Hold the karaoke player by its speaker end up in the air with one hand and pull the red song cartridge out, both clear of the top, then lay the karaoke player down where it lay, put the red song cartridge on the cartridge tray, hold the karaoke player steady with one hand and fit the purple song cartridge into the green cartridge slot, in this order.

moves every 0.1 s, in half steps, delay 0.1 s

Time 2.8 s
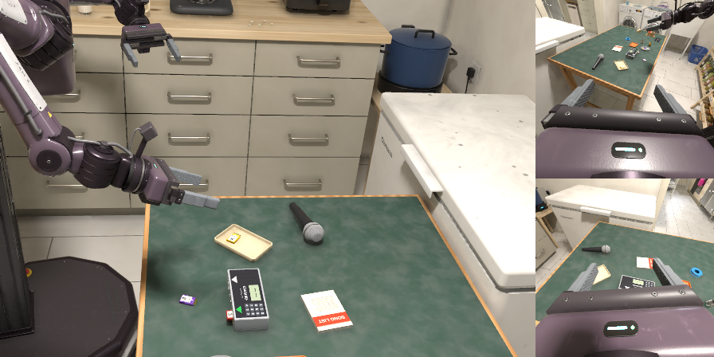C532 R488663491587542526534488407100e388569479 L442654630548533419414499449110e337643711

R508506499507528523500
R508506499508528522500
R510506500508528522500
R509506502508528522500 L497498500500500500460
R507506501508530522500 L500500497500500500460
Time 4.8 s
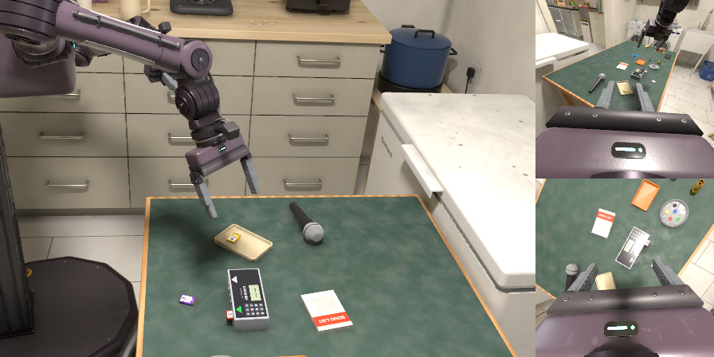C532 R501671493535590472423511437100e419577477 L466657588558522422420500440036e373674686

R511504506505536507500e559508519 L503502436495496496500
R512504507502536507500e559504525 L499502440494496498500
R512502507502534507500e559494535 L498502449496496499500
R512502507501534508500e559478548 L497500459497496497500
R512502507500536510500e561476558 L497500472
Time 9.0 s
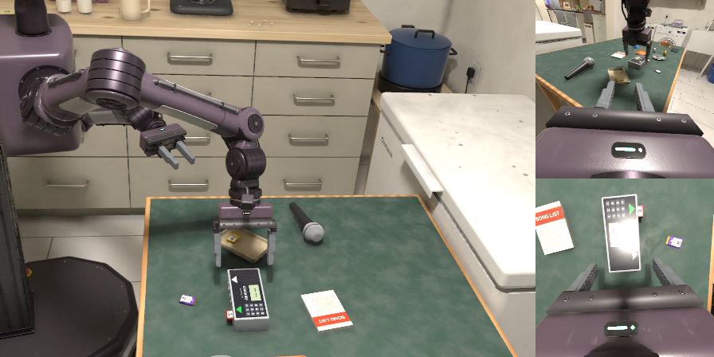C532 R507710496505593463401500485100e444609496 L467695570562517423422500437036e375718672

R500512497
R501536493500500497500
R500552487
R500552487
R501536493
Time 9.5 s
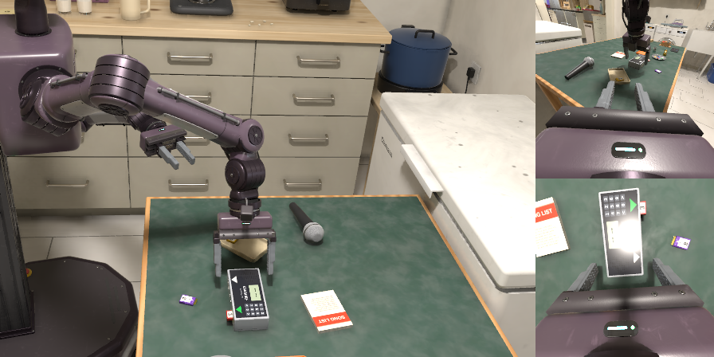C532 R507719493506593463401500485100e447614496 L467696570562518423422500437036e375718672

R500514497
R497500500
hold
R497498500500502500460
R497498500500502500460
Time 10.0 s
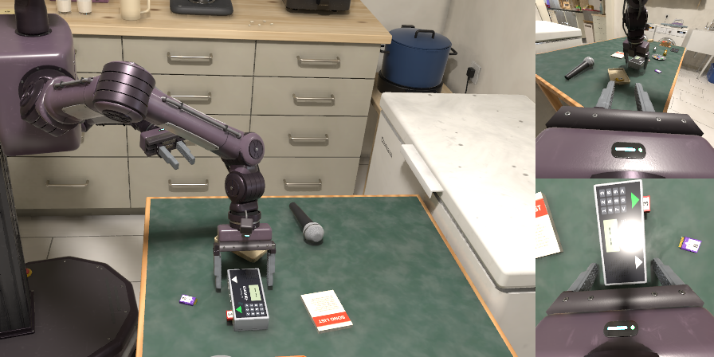C532 R508722493506593463401501485100e447615496 L467696570562517423422500437036e375718672

R499498502500500500460
hold
R497498500500500500460
R497498500500500500460
R497498500500500500460
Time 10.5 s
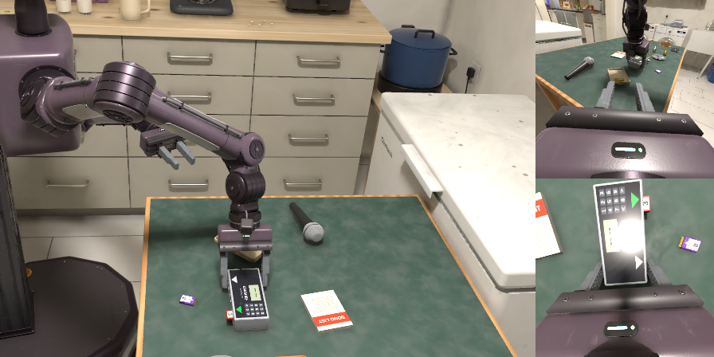C532 R508723493506593463401500486070e447615496 L467696570562517423422500437036e375718672

R497498500500500500490
R497498500500500500490
R497498500500500500490
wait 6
R496496502
hold
hold
hold
R492470509500508500500
R488448518500516500500
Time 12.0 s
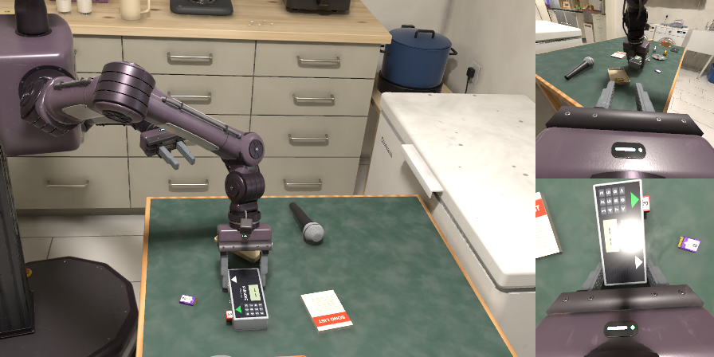C532 R507722493505593463401500487070e447614495 L467696570562517423422500438036e375718672

R483448527498524499500
R478460534498532499500
R478472536500536500500
R477480538500536500500e518486532 L497500495
R477482538499536502500e517480539 L493502464
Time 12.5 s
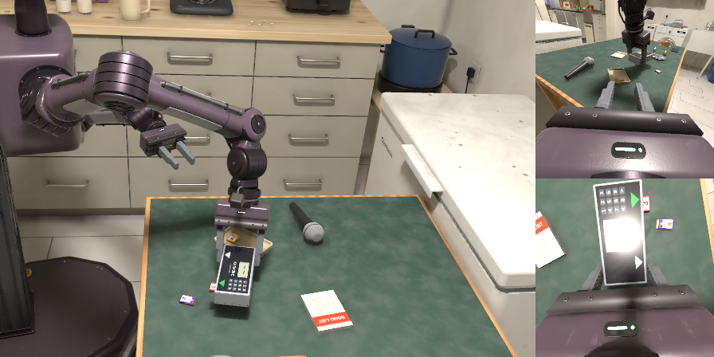C532 R502712501495593464401501515070e448610500 L467696570562517423422500437036e375718671

R477482538499534502500e515488533 L491504431
R477484538500534500500e512496523 L488506416
R477484538500536500500e511490524 L487504412e537498461
R477482538500536500500e510486529 L487504415e564484482
R477482541500536500500e510490523 L489506419e577476485
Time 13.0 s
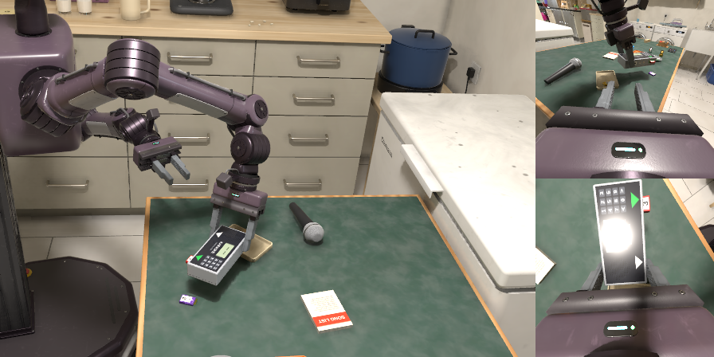C532 R497708511483593467412500547070e450606507 L465697549561517423422500438036e384719660

R477482541499536502500 L487508417e575474474
R476482539499534502500e506494518 L487506415e568474460
R477484538500534500500e502490520 L487506415e559474450
R478484536500532500500e501492514 L488504423e556470450
R487488523500520500500 L491502454e537478471
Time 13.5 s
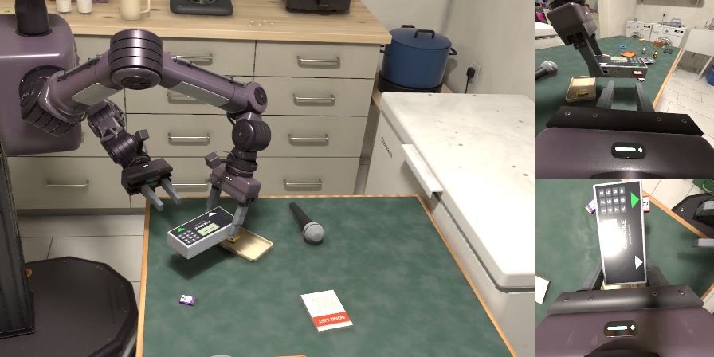C532 R491704522473593475433500574070e450604510 L462700526562517423422500437036e402711650

R495494509
hold
R497496500499500502500
hold
hold
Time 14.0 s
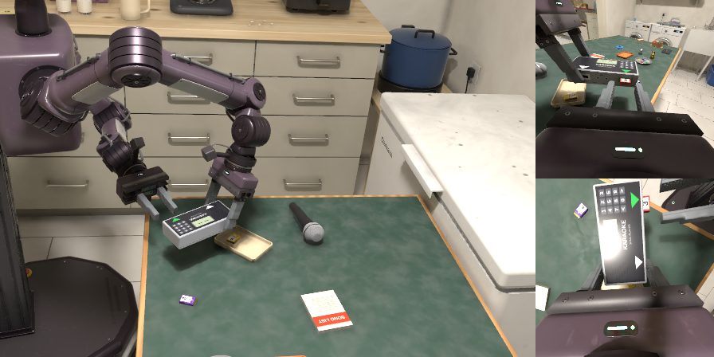C532 R490703524471593477438500578070e450604510 L462700522562517423422500437036e404710649

hold
hold
L497498500
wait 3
L504498488
L513496474501498498500
L515496476
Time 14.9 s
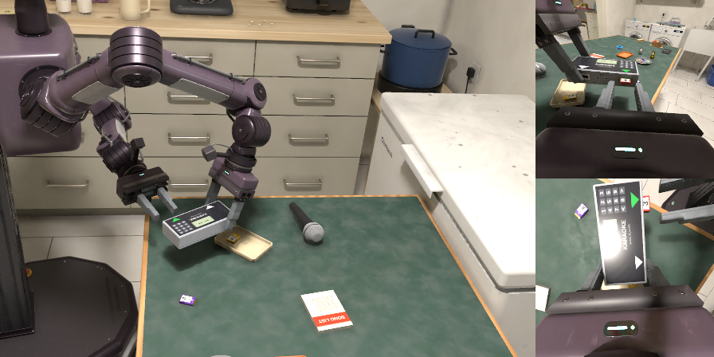C532 R490703524471593477437500578070e450604510 L463700520562517423422500437036e405709646

L510498485500500500500e517486485
L505498494e515488497
L500498500
hold
L496496502500500500464
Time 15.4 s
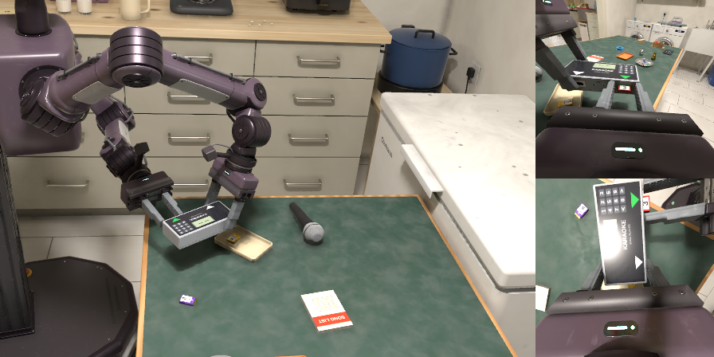C532 R490703524471593477437500578070e450604510 L466700517562518424422500437036e407708644

L497498500
hold
hold
hold
hold
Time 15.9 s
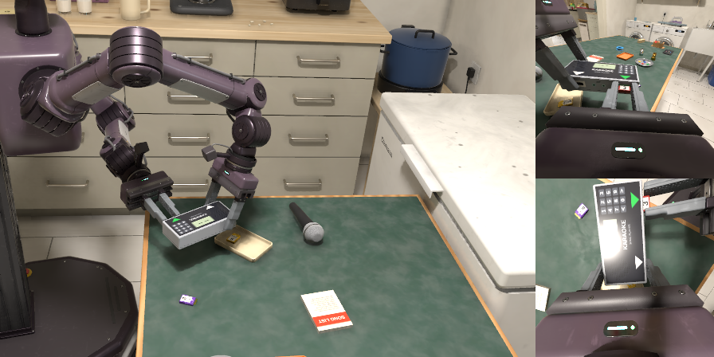C532 R490703524471593477437500578070e450604510 L466700517562518424422500437021e407708644

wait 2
R497496503500498500500 L493498505
R499498502500496500500 L490498510
R500498500498492499500 L486498514
R501496498498490499500 L485498516
R503496497498490499500 L483498517
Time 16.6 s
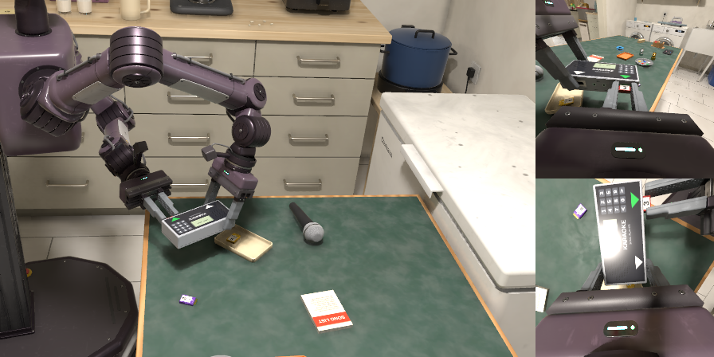C532 R490703525471593477437499578070e450604510 L464700518562518424422500437021e407708646

R500498497498492499500 L482498519
L484498520
L484498520
L480498525
L479500526
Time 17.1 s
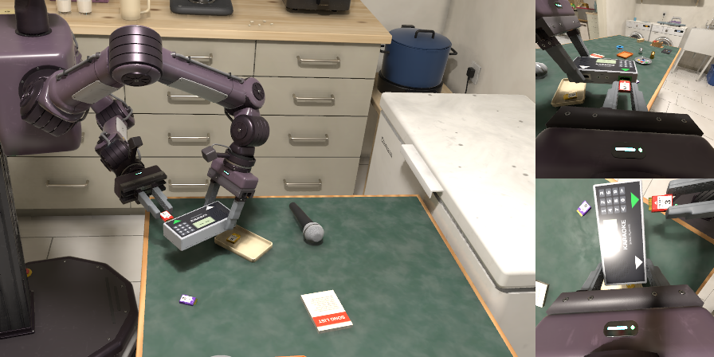C532 R490703524473593475434500575070e450603510 L460699523562518424422500437021e405709652

L486500517
L493498505
hold
hold
R505504484499484502500
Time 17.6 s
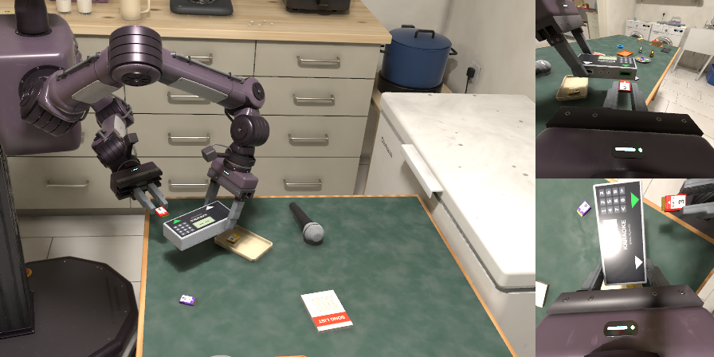C532 R490703524473593475434500575070e450604510 L458700526562518424422500437021e404709654

R515510466499468502500
R520514460500464500500
R520514460498464499500
R519514461498464499500
R518512465500466500500
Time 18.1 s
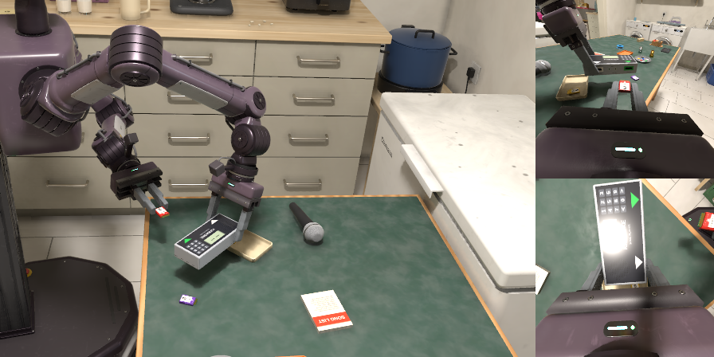C532 R495707514481593468415500552070e450604510 L458700526562518424422500437021e404709654

R510506478500480500500 Le515488504
Le534474509
Le542464511
R497496503497500500500 Le542460511
R497498500497498500500 L502500501e539460509
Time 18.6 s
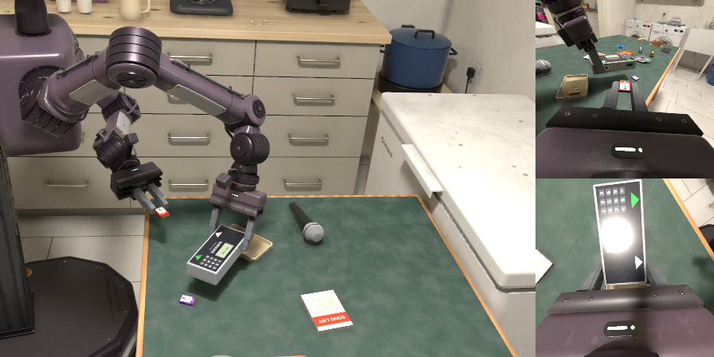C532 R497709510485593466409500541070e449604509 L458700526562518424422500437021e413702656

R504504485500486500500 L530510504503500503500e527472504
R515510469500472500500e499518476 L566520507508498506500
R520514460498466499500 L582524510509498508500
R520516460498464499500 L584526511511498509500
R519512464498464499500 L584524511509498508500
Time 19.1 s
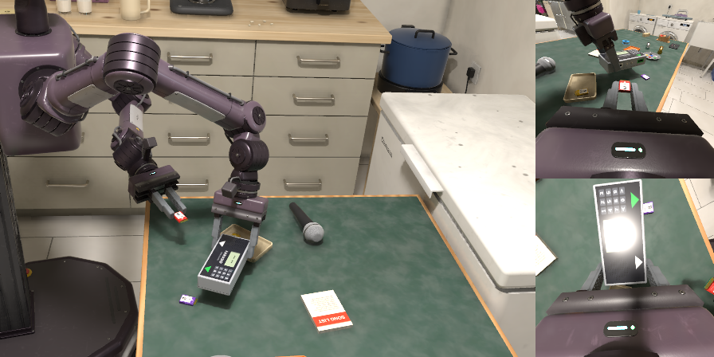C532 R501712503493593463402500520070e448606505 L473704527562525426423500436021e418697656

R519512464499464502500e496522471 L582524513509496508500
R520520462500464500500 L582524513509496508500
R517530463498466499500 L582524510509498508500
R510530478498478499500 L582524510509498508500
R502526494498492499525 L580522513509498508500
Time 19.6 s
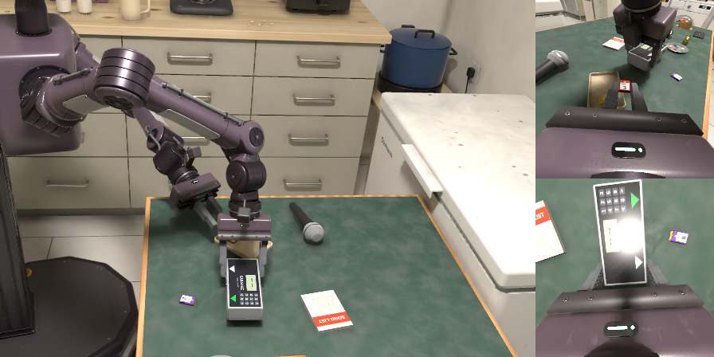C532 R507719493505593463401500487070e447611498 L497712530562536430425500434021e423691649

R498514499 L549514509506498505500
R497502500
R496496502
R496498502500500500500
hold
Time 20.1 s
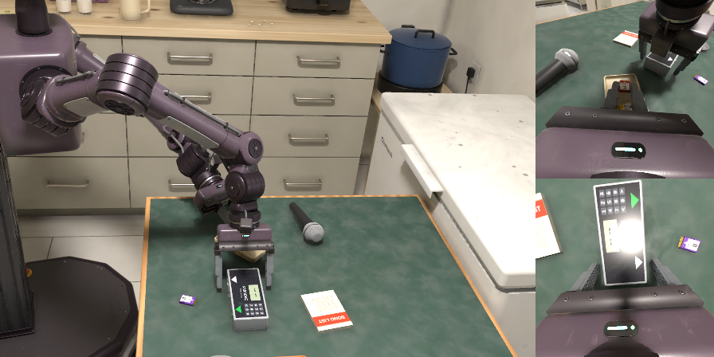C532 R507722493506593463401501486095e448612498 L506715531561541432426500433021e425688646

hold
L499498502
hold
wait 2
R502496466 L503512497
R506496433 L508526491
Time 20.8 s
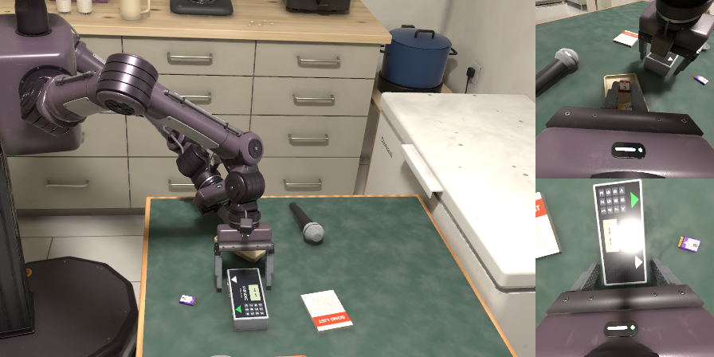C532 R508723492506593463401500485095e447612497 L506715531561540432426500433021e425688645

R509498419 L506528489
R508496427 L501522496500500500512
R504494457 L497512500
hold
hold
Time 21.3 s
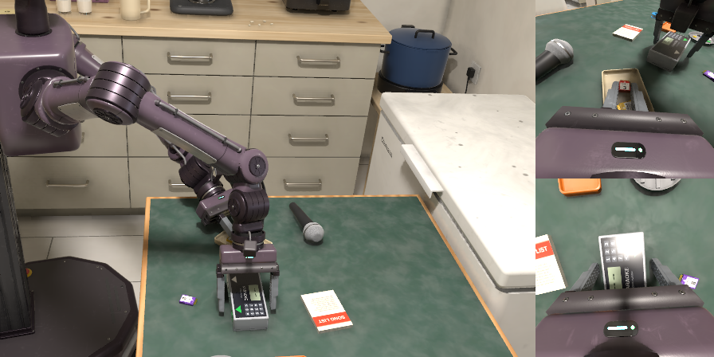C532 R510722475506593463401500486095e445614493 L507721529561541432426500433021e424689642

hold
L499498502
hold
hold
hold
L486476504500502500500
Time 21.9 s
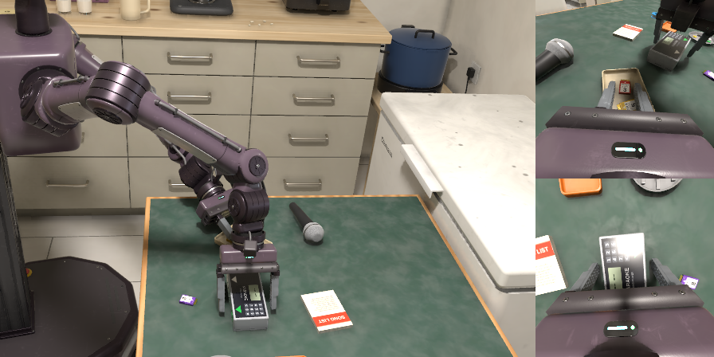C532 R510722475506593463401500486095e445614493 L507721530561541432426500433033e424689642

L472456506500504500540
L448458501500510500540
L425472494500518500540
R497498500 L415486490500522500540
L413494486500522500540
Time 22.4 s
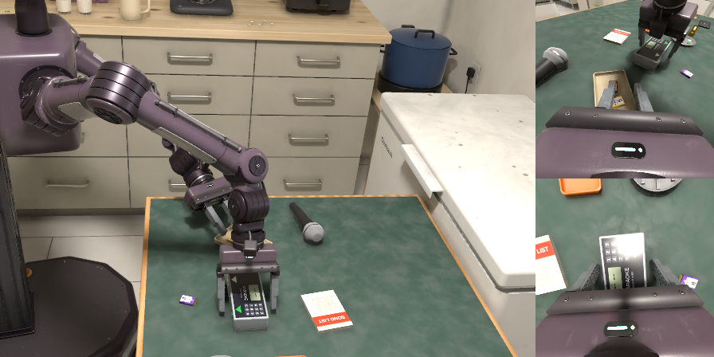C532 R510722475506593463401500486095e445614493 L495713529554541426419500441034e424689651

L413496486500522500540
L418496487500520500538
L451498494498512499500
L483500499
L497500500500502500500
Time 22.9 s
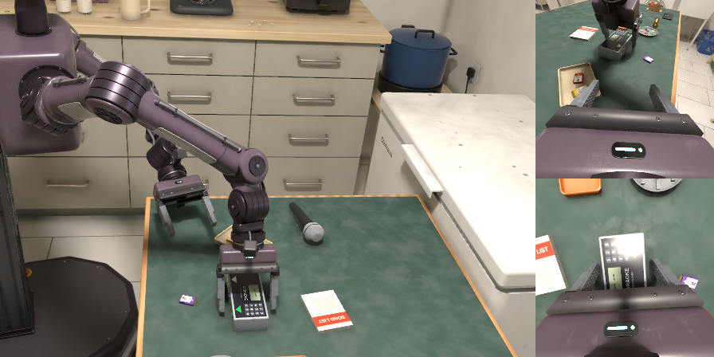C532 R510722475506593463401500486095e445614493 L477713526542540419411501454094e422691655

hold
hold
R497496500500500500460
R497496500500500500460
R499498502500500500460
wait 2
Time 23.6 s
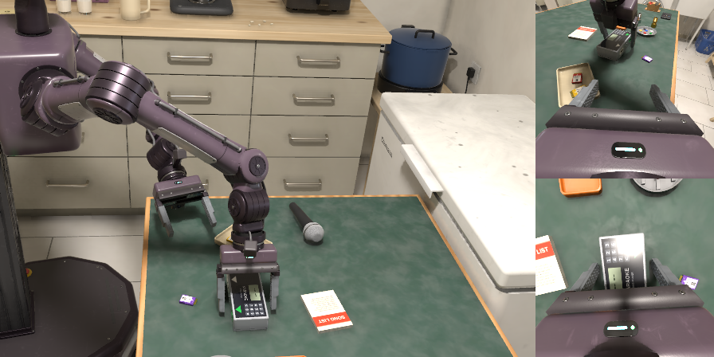C532 R510722475505593463401500486094e445614493 L477713526542540419411500455094e423691655

R497496500500500500460
R497496500500500500460
R497496500498500499490
R496496502500500497490
R496496502500500500490
